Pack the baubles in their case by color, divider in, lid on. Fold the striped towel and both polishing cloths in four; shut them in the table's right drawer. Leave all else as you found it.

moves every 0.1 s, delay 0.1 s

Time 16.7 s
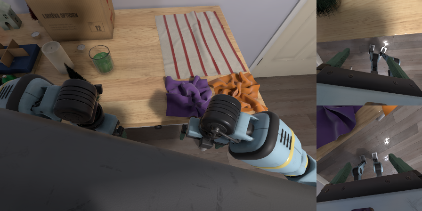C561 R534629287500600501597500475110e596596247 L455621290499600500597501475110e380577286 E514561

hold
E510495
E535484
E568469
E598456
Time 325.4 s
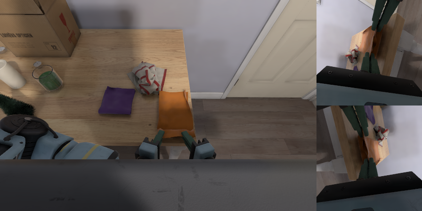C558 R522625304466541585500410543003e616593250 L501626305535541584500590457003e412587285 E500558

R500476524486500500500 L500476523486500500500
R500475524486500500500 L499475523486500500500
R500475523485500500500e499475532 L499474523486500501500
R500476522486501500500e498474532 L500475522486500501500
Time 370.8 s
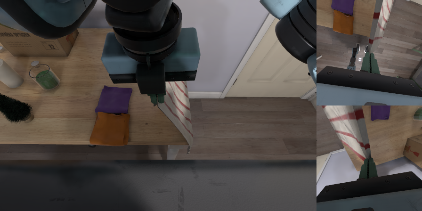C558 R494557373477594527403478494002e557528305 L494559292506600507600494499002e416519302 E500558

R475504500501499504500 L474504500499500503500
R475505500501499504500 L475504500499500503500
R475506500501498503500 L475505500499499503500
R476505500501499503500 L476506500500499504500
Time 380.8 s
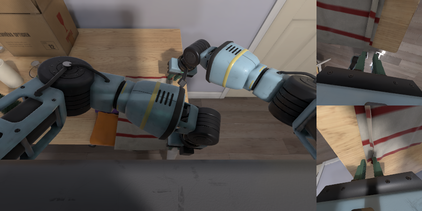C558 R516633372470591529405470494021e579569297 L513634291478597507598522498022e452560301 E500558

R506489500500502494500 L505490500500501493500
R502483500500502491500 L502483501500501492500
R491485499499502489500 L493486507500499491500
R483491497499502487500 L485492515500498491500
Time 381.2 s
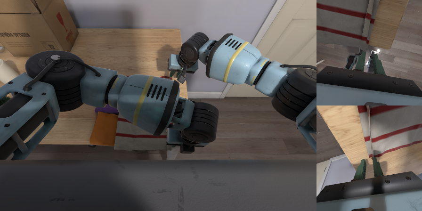C558 R516627372482594530402482497021e576564299 L513629292490599508599510498022e445557303 E500558

R476495495500502486500 L478497523499498492500
R474498494500502486500 L475500527499499493500
R477508490500501491500 L478510526
R483519488 L484519522500500498500
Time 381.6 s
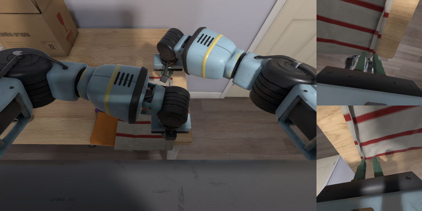C558 R506627369500596529400500500021e562562301 L504629303500600507600500500022e430557303 E500558

R493521491 L492521513e493506498
R498515498 L497516505
R500512500 L500511501
R499509499 L500508499
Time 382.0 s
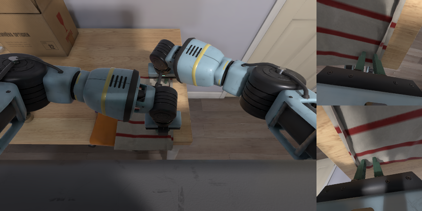C558 R503635367500596529400500500021e558566300 L501637306500600506600500500022e428560302 E500558

R500504500 L500504500
hold
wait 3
R504501501 L504502501
R508502502 L508502502
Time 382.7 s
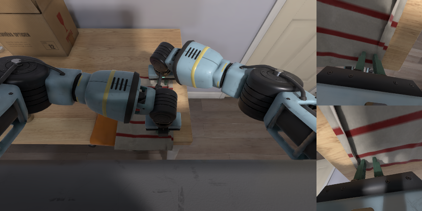C558 R503636367500596529400500500021e559566300 L502637306501600507600499500021e428560302 E500558

R511502503 L510502502
R512502503 L512502502
R514502503 L513502503
R514502503 L514502502
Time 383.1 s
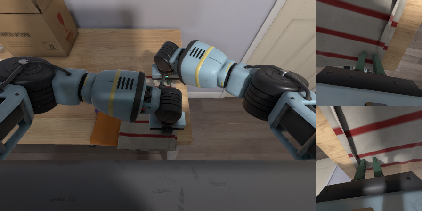C558 R508636368500596529400500500021e563566300 L506637308500600507600500500021e433561303 E500558

R516502503 L515502502
R517502503 L516502502
R517502503 L517502503
R517502503 L517502503
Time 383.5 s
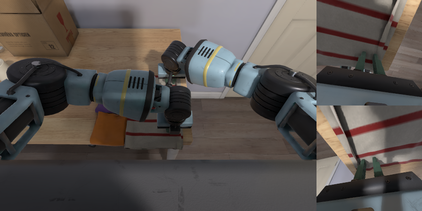C558 R514636369500596530400500500021e568566300 L512637309500600507600500500021e440562302 E500558

R512502502 L511502502
Re503497501
hold
hold
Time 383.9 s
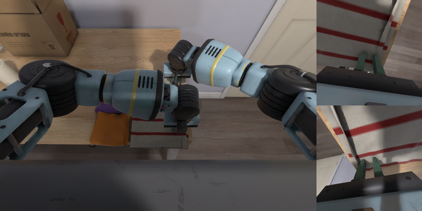C558 R518636370500596530400500500021e570565300 L516637309500600507600500500021e442562302 E500558

hold
hold
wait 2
R501483496498502500504 L498484496500500501503e498488504
R501466492496505501505 L495469493e493479506
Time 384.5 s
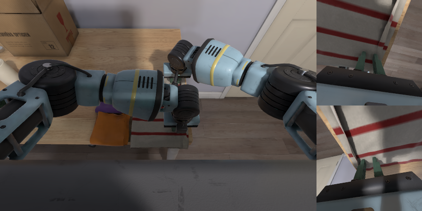C558 R518633368500596528400500501025e571564300 L516635308500600506600500500025e442561302 E500558

R501465489496509503500 L494470491502503501500
R502480485496512504500 L493484489502505501500
R505487484496514505500 L494491488502506501500
R507488483496515505500 L494492487502507501503
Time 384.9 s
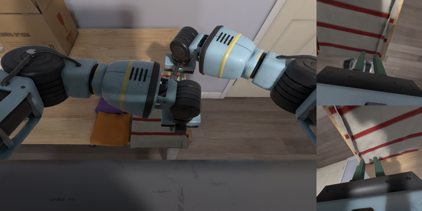C558 R519622363499597523402494518026e578560300 L513626304500600509600501493024e439555304 E500558

R509491480496514505503 L493494485501507502500
R509492478496514505500 L492494484501507502500
R509494479496514505500 L492495484502507501500
R509496479496514505500 L492497485502506501500
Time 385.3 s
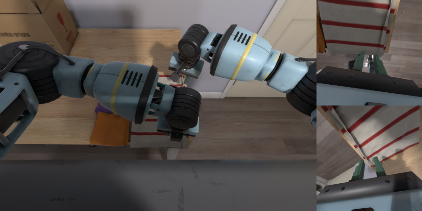C558 R523619354496598518409489539029e586561298 L510623297499599512598503483027e436553304 E500558

R507497479496514505500 L492499486502506501500
R505498480497514505500 L492499487502507501503
R503500481499513506503 L492500489504510501500e498493501
R502500482502511506500 L491501491505513501500
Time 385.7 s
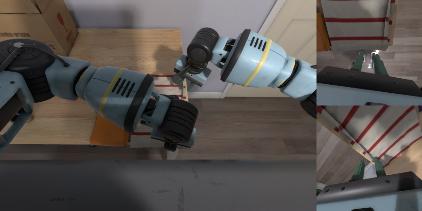C558 R526618345491598516420483557031e594563294 L506623292499599517596505472030e435552305 E500558

R502501483504510506500 L491501492506514500500
R501501483504509507500 L490502492506513500500
R501502483504509507500 L490503492507513500500
R501502484504510506500 L490504493507514500503
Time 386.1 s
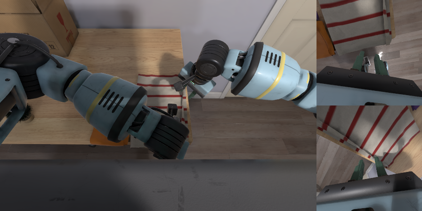C558 R526618338484596524431472567032e602567288 L502624288504597526588509453030e433550305 E500558

R501502484504510506500e515505489 L489505493506514500500
R501502483504510507503 L489505493506514500500
R501503484504510507500 L490505493506514500500e496496500
R501502484504510506500 L490505494507514500500e496495500
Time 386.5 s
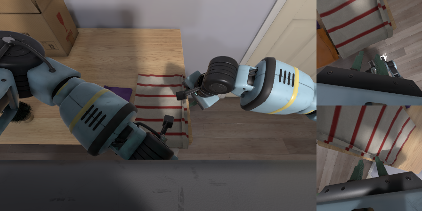C558 R527619330479592533446461575035e609570282 L497626285510594533576514436033e430549305 E500558

R500503484504509506500 L490506495507513500500e495498500
R500503484504509506500 L490506495506513500500
R500502484504510506500 L491505496506514500500
R500502485505510506500 L491505496507513501503
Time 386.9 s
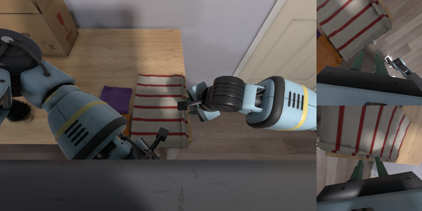C558 R527620324477588542461452579035e612574276 L493628283518590539561521424033e427548305 E500558

R500503485506508506500 L491506497508512503500
R500503486507505505503 L492506497510510505500
R500502486507505504500 L492506498511509507500e519503501
R500502486507505504500 L493506498511509507503
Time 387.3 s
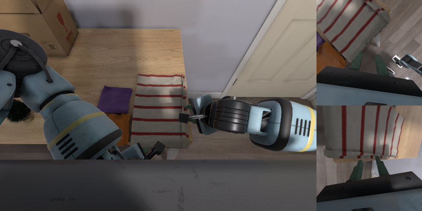C558 R527621317475581553473442577038e615579270 L489631282520585549546536419036e432549305 E500558

R500502487507504504500 L493505499511509506500e513511498
R499502488507504504500 L493506498512509507500e507519497
R499502488507505504500 L494507499512509507500
R500503487507505505500 L494507499511509507500
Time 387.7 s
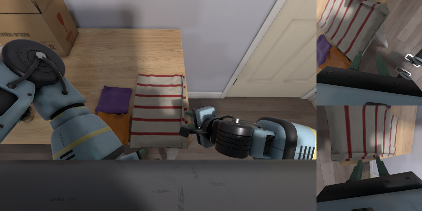C558 R527621312474573563482432571038e616583264 L487633282519577560531554421039e437555304 E500558

R501504486507505505500 L494506499511509506500e510514497
R500503485508505504503 L494506499511509506504e503518495
R499503485508505504500 L493506500511509507500e501519494
R500503484507505504500 L492505501512509507505e490523493
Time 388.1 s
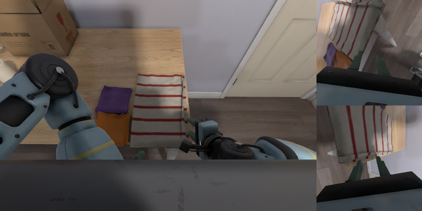C558 R527623306475564573492424564041e617589256 L484636281521569570514568428043e439562302 E500558

R501505482507504504500 L492506500511509506500e474531489
R500504480508504504500 L491505500511508506504e466533486
R500506475509503503500 L489503501513505504500e465532482
R501507470511501501506 L487502502514502501504e466531479
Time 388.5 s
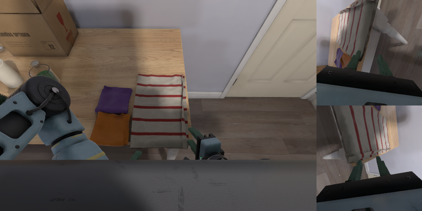C558 R527625296476553581500417555041e617594246 L480638281524557578500581441048e426575296 E500558

R501509470513500500500 L485503502514500500500e469528478
R501511473513500500508 L486503501514500499505e474525479
R498514481512500500500 L488502502513500499500e480519481
R494517489510500500508 L491502502512500500505e485515484
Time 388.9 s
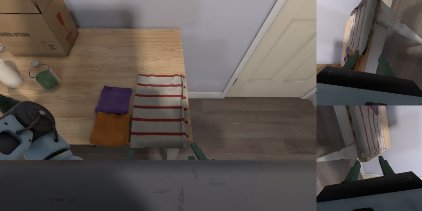C558 R527630285476538589500408539054e616598236 L474639282524540588500591458057e415586287 E500558

R489521493510500500500 L493502503512500500500e489514485
R487523495509499500500 L495502503511500500500e491512486
R492515498 Le494507491
R497506499501500500500 L499500500502500500500
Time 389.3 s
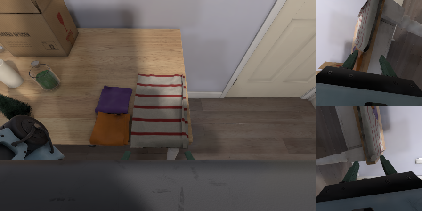C558 R523638283476527593500404528062e610603234 L471640283524527593500596472062e411590282 E500558

R500501500 L500500500
hold
hold
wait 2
R501501500 L501501500
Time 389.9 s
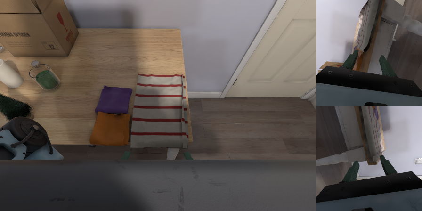C558 R523638283476527593500404528062e610603234 L471639283524527593500596472062e411590282 E500558

hold
R500500500
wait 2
R496500511 L504500511e495498500
R493500521 L508500521e490496499
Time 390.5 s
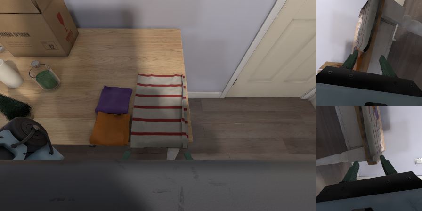C558 R523638284476527593500404528062e609604235 L472640284524527593500596472062e410590282 E500558

R493500524 L507500524e488496498
R494500521 L506500521e488498496
R495500517 L504500517e488500494
R497500515 L503499514e489500494
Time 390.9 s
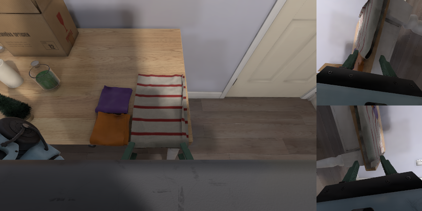C558 R520638293476527593500404528062e607604240 L475640293524527593500596472062e405589280 E500558

R498500509 L501500509e493500496
hold
R500500500 L500500500
hold
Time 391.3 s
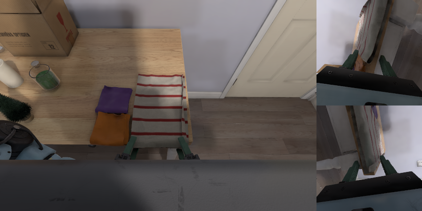C558 R519638297476527593500404528062e606604241 L476640297524527593500596472062e403589279 E500558

R500500500500500500489 L500500500500500500489
R500498500 L500498500e497501497
R500495500500500500478 L500495500500500500478e494502495
R500493500 L500493499e493501495
R500494500500500500487 L500493499500500500487e494501495
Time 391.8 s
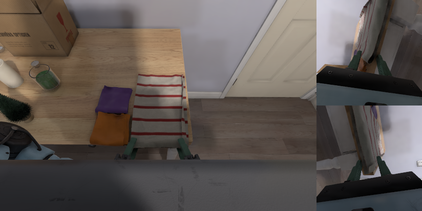C558 R519637296476527593500404528040e607604241 L475638296524527593500596472040e401590278 E500558

R501495499 L500495499e494502494
R501496498500500500486 L500497499500500500487e494503493
R500497498 L500497499e495503493
R500498499 L500497499e495503494
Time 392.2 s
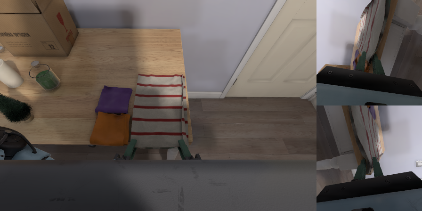C558 R519635296476527593500404528013e607604241 L476636296524527593500596472013e399591275 E500558

hold
hold
hold
R500500500500500500494 L500500500500500500487
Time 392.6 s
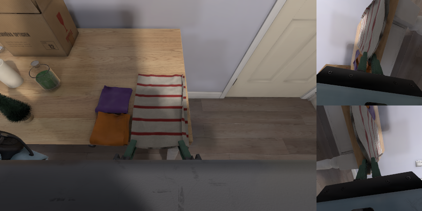C558 R519634296476527593500404528013e607604241 L475636296524527593500596472013e398591274 E500558

R500500500500500500494
hold
R500500500500500500495
hold
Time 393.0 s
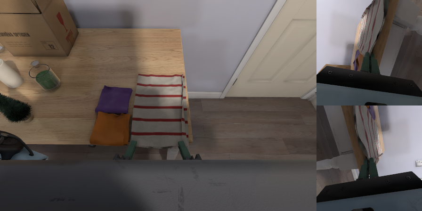C558 R519634296476527593500404528003e607604241 L475636296524527593500596472002e398591274 E500558

hold
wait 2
R500492508496500500500 L500492508496500500500e490496496
R500484516493500500500 L500484516492500500500e484489498
R500482520491500500500 L499482519491500500500
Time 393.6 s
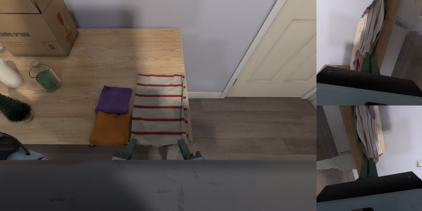C558 R519631299476532592500406533003e608602244 L476632299524533591500594467002e394589274 E500558

R500483518490501500500 L500483518491500500500
R500482517490501500500 L500482517491500500500
R499483515491500500500e500491521 L499483515491500500500
R500484515491500500500 L500483514491500500500
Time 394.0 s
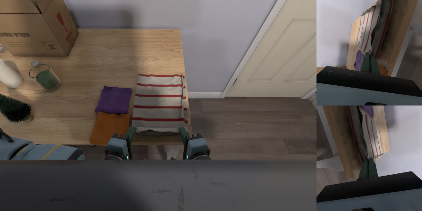C558 R519624307476544586500411546003e608599251 L475625307524544586500589454002e390581278 E500558

R500484514490500500500 L500484513490500500500
R500483513490500500500 L500484513490500500500e495478511
R500483513491500500500 L500483512491500500500e496477511
R500483512491500500500 L500482512491500500500e496478510
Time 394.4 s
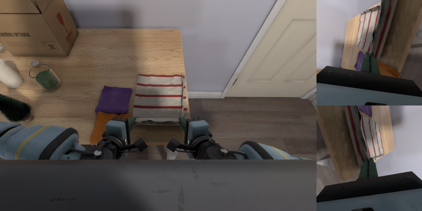C558 R519616312476556579500418558003e608595260 L476618312524556579500582442002e388573282 E500558

R500482511490500500500 L499482512490500500500
R500479511488500500500 L500479511488500500500
R500476512486500500500 L500476511486500500500
R500474511484500499500 L500474510484500500500
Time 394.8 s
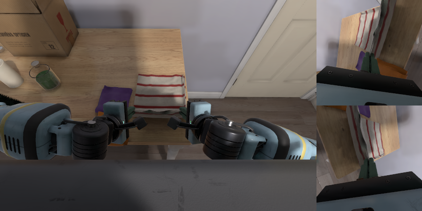C558 R519607317476569569500429571003e606589269 L476608317524569568500571429002e387562286 E500558

R500474509484500499500 L499474509484500500500
R500475507484500500500 L500475506484500500500
R500477503484500500500 L500478503484500500500e500472507
R500480498485500500500 L501480498485500500500
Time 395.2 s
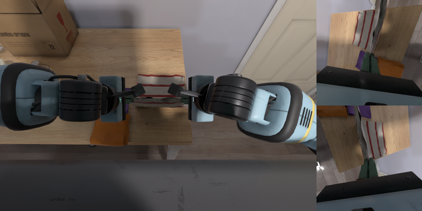C558 R519596320476583550500448585003e602581280 L476597320524583551500552415002e386549289 E500558

R499483494486500500500e492485516 L500483494486500500500
R499484491486500500500e495481515 L500484490486500500500
R500485488486500500500e499478514 L499486488486500500500
R501489486485500500500e501478511 L500490486485500500500
